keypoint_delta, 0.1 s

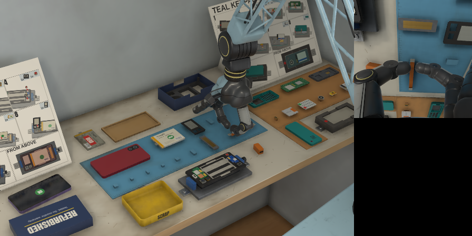R 170 988 1407, -1 100 0, -59 -1 81, 7, tips 0 -16 158, 30 123 159, 0 14 160, -30 123 158. Camera 1872, 1 56 83, 100 -1 0

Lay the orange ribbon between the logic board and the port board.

R499505499497500505503500498t500500500i500502498m500500500r500503497
